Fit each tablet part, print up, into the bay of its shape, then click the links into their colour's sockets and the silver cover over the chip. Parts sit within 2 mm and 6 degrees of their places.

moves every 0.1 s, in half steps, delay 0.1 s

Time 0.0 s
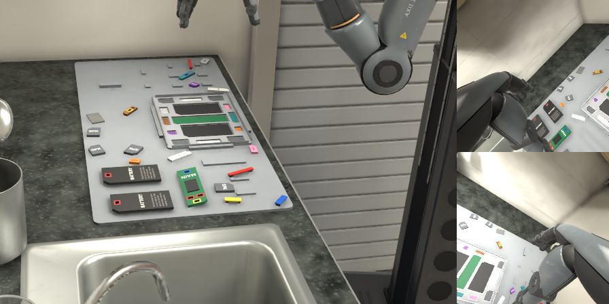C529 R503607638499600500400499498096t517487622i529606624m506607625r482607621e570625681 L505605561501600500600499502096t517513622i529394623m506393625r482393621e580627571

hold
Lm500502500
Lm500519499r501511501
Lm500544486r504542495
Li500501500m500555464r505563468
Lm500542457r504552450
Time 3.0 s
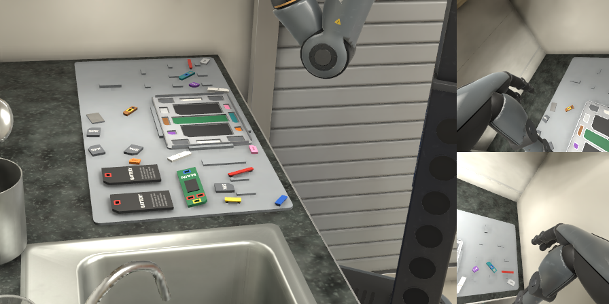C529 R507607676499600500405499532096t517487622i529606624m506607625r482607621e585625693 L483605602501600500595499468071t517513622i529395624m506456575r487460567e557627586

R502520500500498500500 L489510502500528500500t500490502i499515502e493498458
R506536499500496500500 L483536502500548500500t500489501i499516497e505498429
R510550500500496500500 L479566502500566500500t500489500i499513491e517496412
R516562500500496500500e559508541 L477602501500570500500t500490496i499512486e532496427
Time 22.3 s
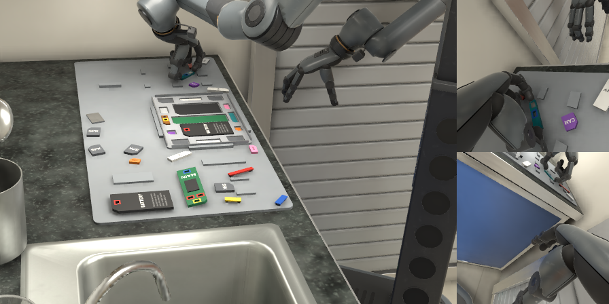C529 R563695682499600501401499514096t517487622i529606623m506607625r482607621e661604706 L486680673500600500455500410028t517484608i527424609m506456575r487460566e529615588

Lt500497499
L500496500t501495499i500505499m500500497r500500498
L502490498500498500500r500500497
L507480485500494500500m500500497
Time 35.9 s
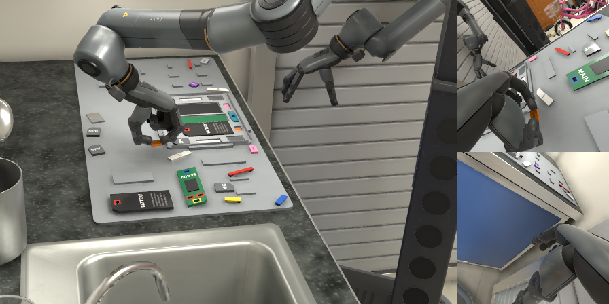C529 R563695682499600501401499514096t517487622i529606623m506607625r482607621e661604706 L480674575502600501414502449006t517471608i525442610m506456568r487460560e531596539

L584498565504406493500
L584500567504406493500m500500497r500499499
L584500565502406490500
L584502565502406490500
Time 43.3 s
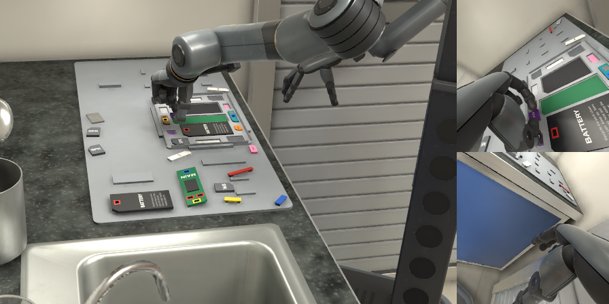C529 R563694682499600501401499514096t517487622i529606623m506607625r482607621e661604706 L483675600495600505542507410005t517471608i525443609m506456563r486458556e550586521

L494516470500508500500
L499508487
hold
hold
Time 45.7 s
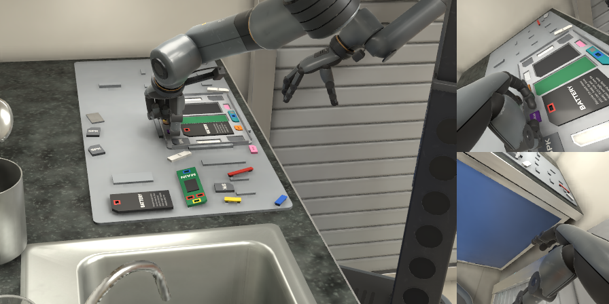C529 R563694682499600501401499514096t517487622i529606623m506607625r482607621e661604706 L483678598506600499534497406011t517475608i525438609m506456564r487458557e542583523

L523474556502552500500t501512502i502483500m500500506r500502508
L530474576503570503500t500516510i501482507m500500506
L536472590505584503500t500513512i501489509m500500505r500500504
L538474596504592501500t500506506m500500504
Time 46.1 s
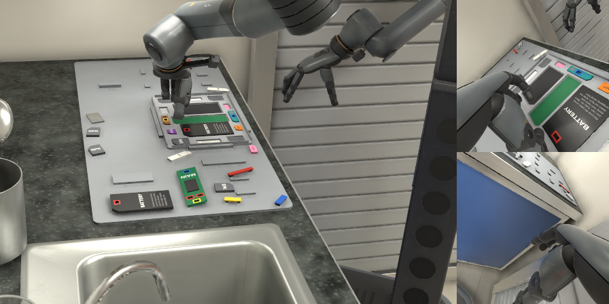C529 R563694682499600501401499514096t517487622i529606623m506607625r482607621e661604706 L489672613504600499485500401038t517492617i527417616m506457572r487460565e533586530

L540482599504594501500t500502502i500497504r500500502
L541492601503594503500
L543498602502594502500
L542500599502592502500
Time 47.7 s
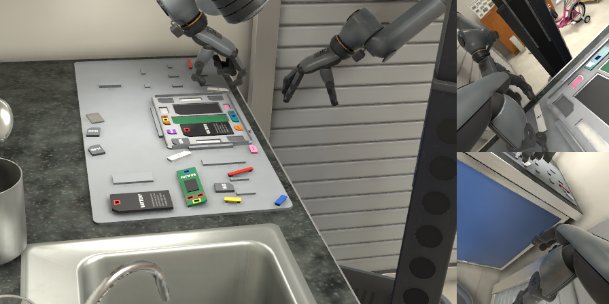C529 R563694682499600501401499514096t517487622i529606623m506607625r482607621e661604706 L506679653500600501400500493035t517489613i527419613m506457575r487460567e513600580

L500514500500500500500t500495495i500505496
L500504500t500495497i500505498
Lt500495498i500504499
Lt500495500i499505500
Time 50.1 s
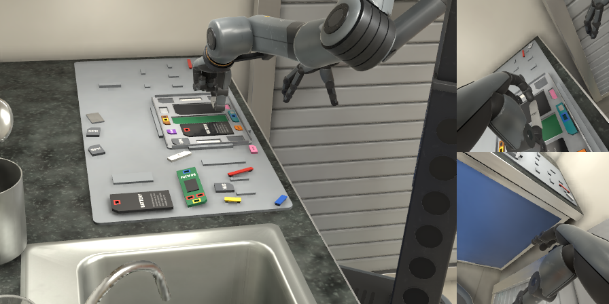C529 R563694682499600501401499514096t517487622i529606623m506607625r482607621e661604706 L504673616498600502547503412027t517483608i527425609m506455564r486457557e567599525

L496504436502410502500
L498504436500410502500
L500506436500412500500
L499506438502412498500
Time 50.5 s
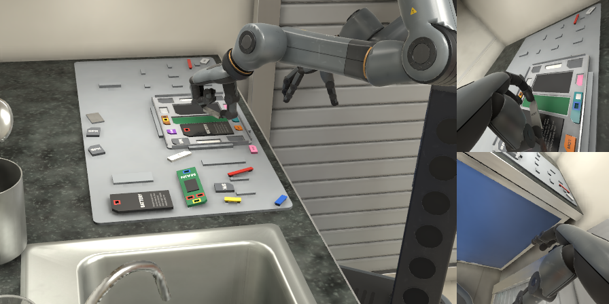C529 R563694682499600501401499514096t517487622i529606623m506607625r482607621e661604706 L503672602496600503591505460027t517483608i527425609m506455564r486457557e600610542

L499506440502412498500e585530627
L499514447500418498500e547520594
L500522453500428498500e513512552
L499524467500448498500e496508520
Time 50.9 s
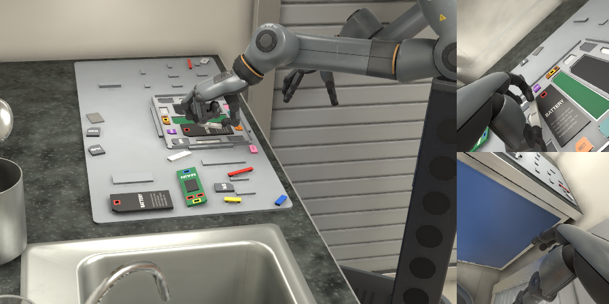C529 R563694682499600501401499514096t517487622i529606623m506607625r482607621e661604706 L503674590495600502598504519027t517483608i527425609m506455564r486457557e611614561

L500520480500466500500e491508504
L502512490500482500500e494506501
L500504498
hold
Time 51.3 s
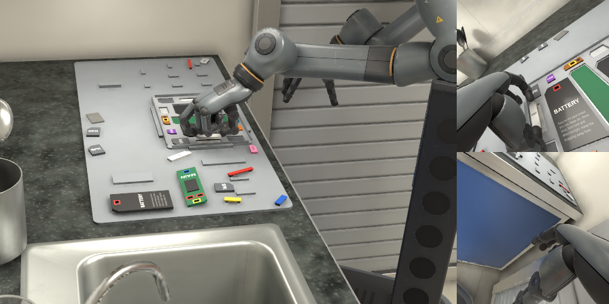C529 R563694682499600501401499514096t517487622i529606623m506607625r482607621e661604706 L503677587495600502594504535027t517483608i527425609m506455564r486457557e610615561

hold
L500508502494498501500e494502501
L500514502489496502500e490504500
L500512502e489504494
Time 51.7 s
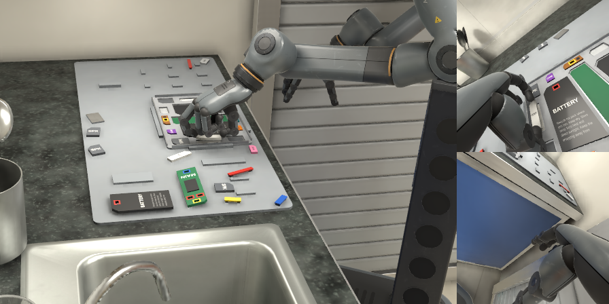C529 R563694682499600501401499514096t517487622i529606623m506607625r482607621e661604706 L503678587494600498593506536027t517483608i527425609m506455564r486457557e609616561

L500508502e491502486
L502504502e494500490
L503502505e498498498
L502502502509500498500
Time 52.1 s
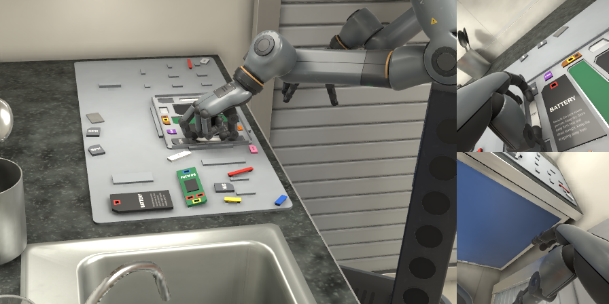C529 R563694682499600501401499514096t517487622i529606623m506607625r482607621e661604706 L503679588494600497593507536027t517483608i527424609m506455564r486457557e608616559

L500502500515500495500
L500500500511500494500
hold
hold
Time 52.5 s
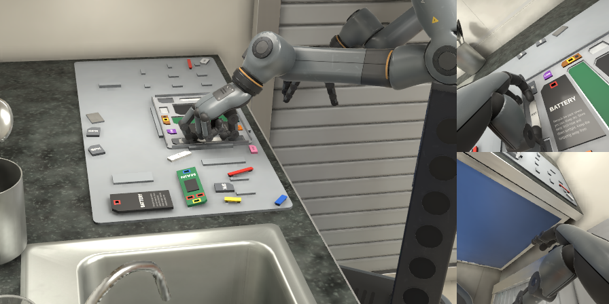C529 R563694682499600501401499514096t517487622i529606623m506607625r482607621e661604706 L503680588497600505593501537027t517483608i527424609m506455564r486457557e608615558

L500500500t501496499i500504499
L498502500t500499500i500502500
Lt500501500i500499500
Lt500502500i500498500
L500496500t500502500i500497500
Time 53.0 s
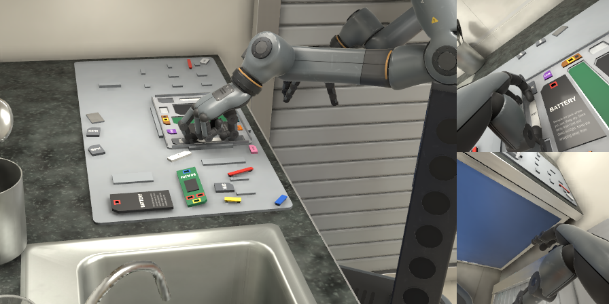C529 R563694682499600501401499514096t517487622i529606623m506607625r482607621e661604706 L503680588497600505593501537027t517484608i527424609m506455564r486457557e608615558

L498488498500502500500t500502500i500498500m500501503r500501502
L483480494498512502500m500501505r500501505
L463476490498524502500m500501507r500501505
L434474484498544500500m500500506r500501505
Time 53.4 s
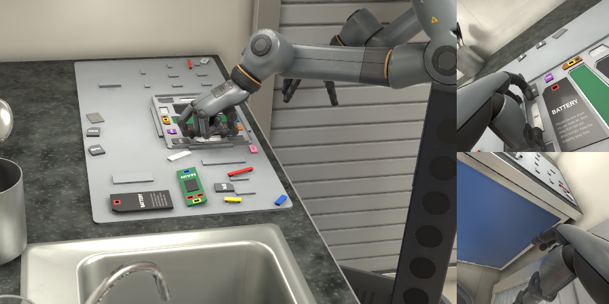C529 R563694682499600501401499514096t517487622i529606623m506607625r482607621e661604706 L501677587497600504595502531030t517486608i527422609m506457567r487458560e604615553

L409474476496562499500m500500506r500501505
L393480473496572501500r500501504e368454383
L387488473496576501500e349428387
L387492473498576500500r500500502e340410408
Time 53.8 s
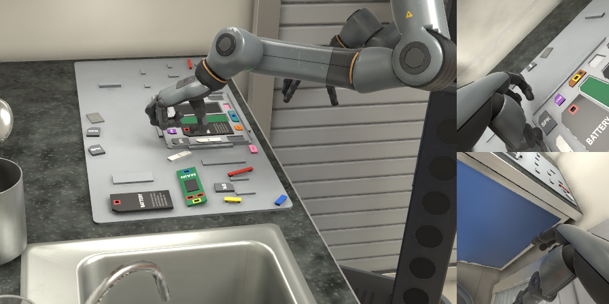C529 R563694682499600501401499514096t517487622i529606623m506607625r482607621e661604706 L481673582499600502599502484030t517486608i527422609m506457574r487460565e577606530

L394494477498572498500r500500501e336392436
L407498476498562500500e348390467
L418502472498550500500e376412495
L428508472498544500500e402452519
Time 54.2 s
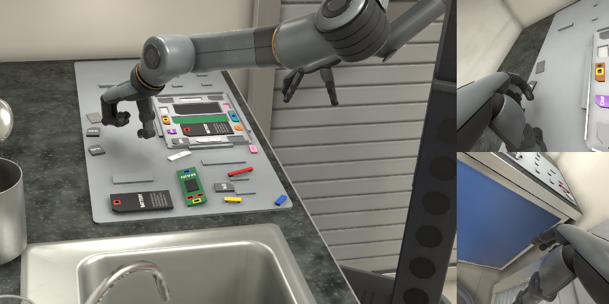C529 R563694682499600501401499514096t517487622i529606623m506607625r482607621e661604706 L461673578500600500581500441030t517486608i527422609m506457574r487460567e551589522

L443512479500536500500e432488530
L459514489500526500500
L480512496500516500500
hold
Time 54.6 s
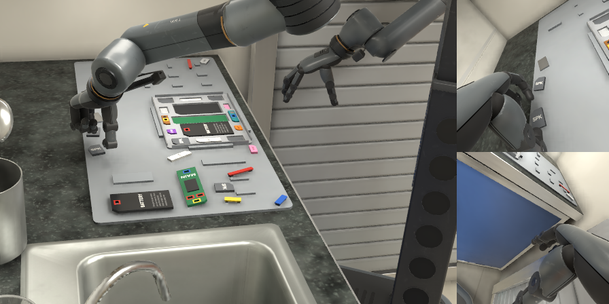C529 R563694682499600501401499514096t517487622i529606623m506607625r482607621e661604706 L449675573501600500562499422030t517486608i527422609m506457574r487460567e535585528

hold
hold
L500516500t500498500i500502500
L498530502t500495500i499505500
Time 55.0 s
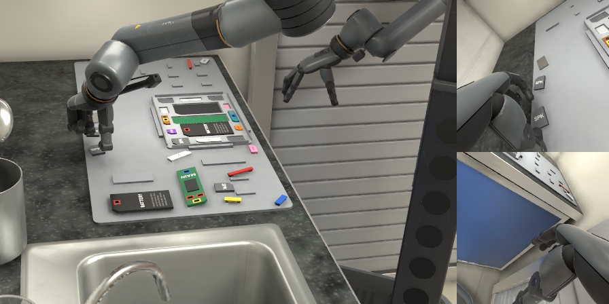C529 R563694682499600501401499514096t517487622i529606623m506607625r482607621e661604706 L448676573500600500560499420030t517486608i527422609m506457574r487460567e534587529

L498524502
L500512500t500495500i499505500
Li499505500
L502502498t500497500i499505500
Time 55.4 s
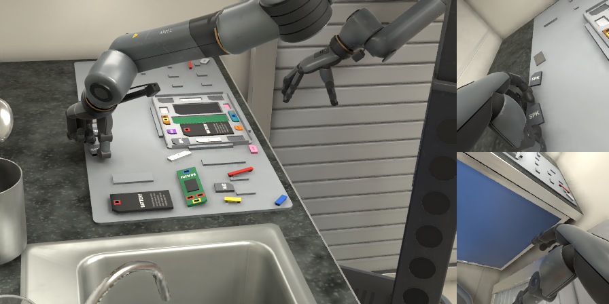C529 R563695682499600501401499514096t517487622i529606623m506607625r482607621e661604706 L448681573501600500560499420022t517480608i526428609m506457574r487460567e534589531

Li499505500
Lt500497500i499505500
Li499505500
Lt500501499i500501499
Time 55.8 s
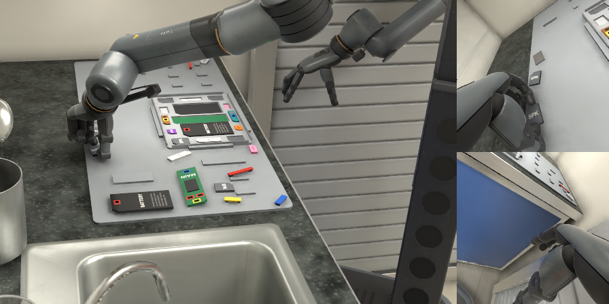C529 R563694682499600501401499514096t517487622i529606623m506607625r482607621e661604706 L448681573500600500560499420016t517478608i526433609m506457574r487460567e534589531

L500496500t501498498i500503498m500500499r500500499
L502490502500498500500t501497498i500503498m500500497r500500497
L507482516500490500500t501495499i500504499
L516476532500480500500i499505498m500500497r500500497
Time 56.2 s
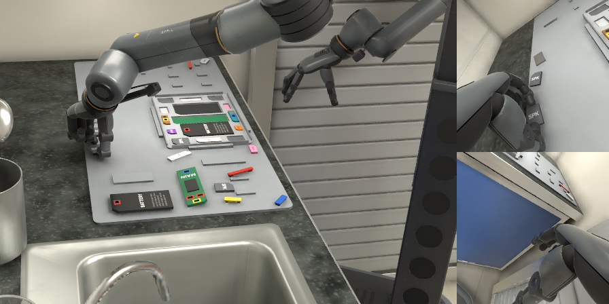C529 R563695682499600501401499514096t517487622i529606623m506607625r482607621e661604706 L448679574500600499561499421016t517477607i526433609m506457572r487460565e535587529

L524476548502470502500m500500497r500500497e529500482
L531478562503464503500m500500497r500500497e547532490
L537484574505458503500
L539490582505450503500m500500497r500500497
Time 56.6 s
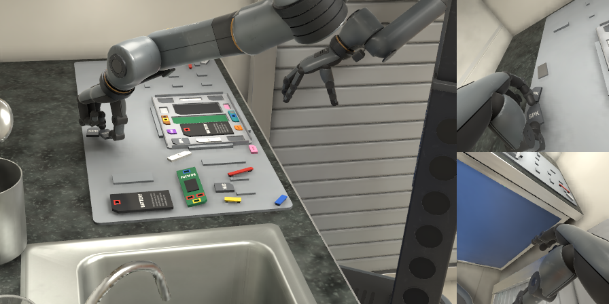C529 R563695682499600501401499514096t517487622i529606623m506607625r482607621e661604706 L454674585500600500578501437015t517477608i526433609m506457569r487460561e544593528

L542496589505444503500
L545498594505440503500
L550500599505436503500m500500497r500499498
L552502601505434503500
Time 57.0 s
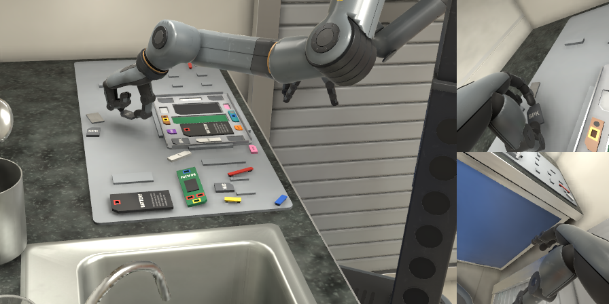C529 R563694682499600501401499514096t517487622i529606623m506607625r482607621e661604706 L463673605496600504597504475015t517477608i526433609m506457566r487460559e560616545

L551504603506434501500e546566625
L549510597506440499500m500499499r500499499e530544617
L542516587506448499500e521528603
L531520564504462499500e504514568
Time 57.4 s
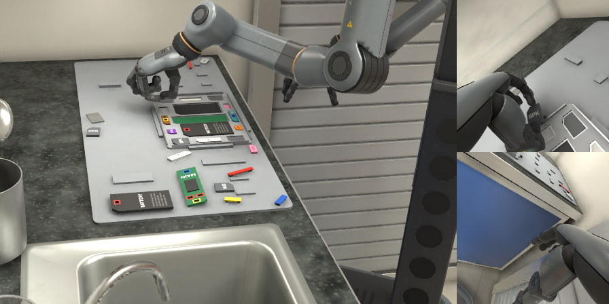C529 R563694682499600501401499514096t517487622i529606623m506607625r482607621e661604706 L472674624493600506598506517015t517477608i526433609m506456564r487458557e567626564

L520520541504476501500e487504532
L510514519502488500500e488500510
hold
hold
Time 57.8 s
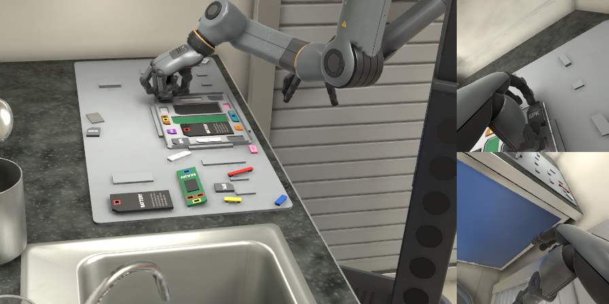C529 R563694682499600501401499514096t517487622i529606623m506607625r482607621e661604706 L477677634491599508593506537016t517477608i526433609m506456563r487458557e566627574

hold
L500506500508502500500
L498512498516502503500
L498510498512500503500
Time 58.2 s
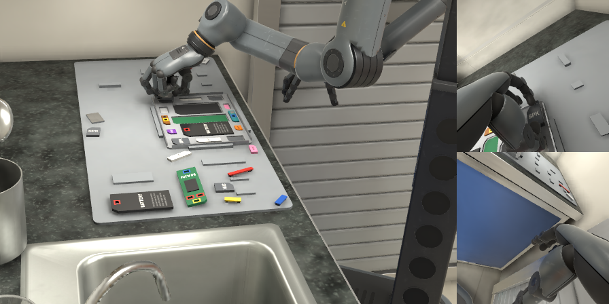C529 R563695682499600501401499514096t517487622i529606623m506607625r482607621e661604706 L477678634491599512593504537016t517477608i526433609m506456563r487458557e567627572

L500506498
L504504499
L507504497498500500500
L504502499492500498500
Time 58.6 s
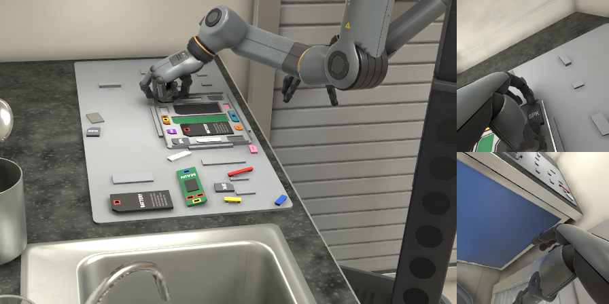C529 R563694682499600501401499514096t517487622i529606623m506607625r482607621e661604706 L477680634490598515593504537016t517477608i526433609m506456563r487458557e568627571

L500500502486500497500
hold
hold
hold
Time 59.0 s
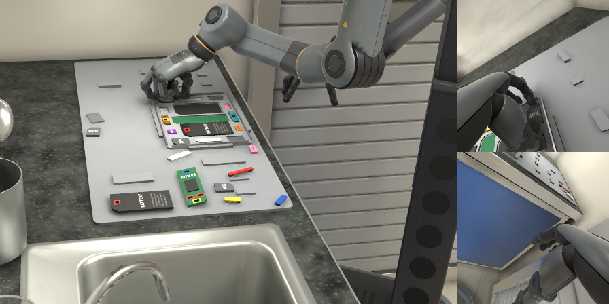C529 R563695682499600501401499514096t517487622i529606623m506607625r482607621e661604706 L478680634492599509593505537016t517476608i526433609m506456563r487458557e567627573

Lt500498499i500505498
L498500500t500499500i500502500
Lt500501500i500499500
Lt500502500i500498500
L500496500t500503500i500497500
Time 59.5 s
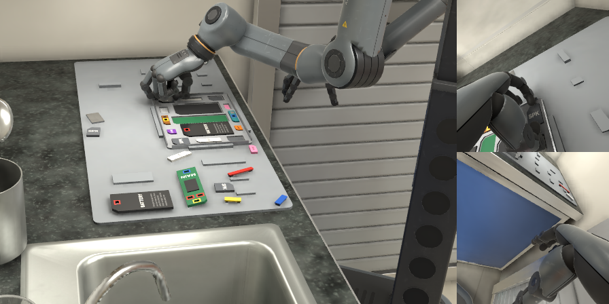C529 R563694682499600501401499514096t517487622i529606623m506607625r482607621e661604706 L477680634492599509593505537017t517477608i526432609m506456563r487458557e566627573

L498488500498502500500t500503500i500497500
L492480490498512502500t500505500i500494500m500501503r500501503
L480474477496526501500t500505500i501492500m500501507r500501505
L466474460494546501500m500501507r500501505
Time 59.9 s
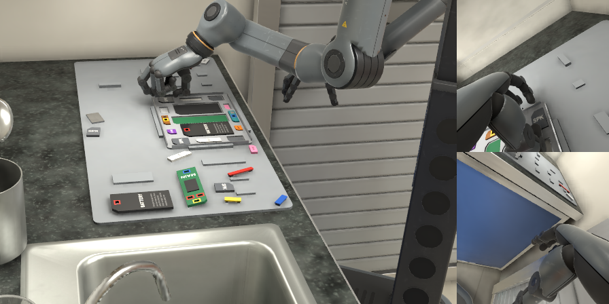C529 R563695682499600501401499514096t517487622i529606623m506607625r482607621e661604706 L476677632492599508595506530023t517482608i526427610m506456565r487458558e566627572

L452474447492564500500m500500506r500501506e460466403
L447482435492576500500m500499505r500501505e443446385
L443488432492582500500e431426385
L443494432492582500500r500500502e419406394
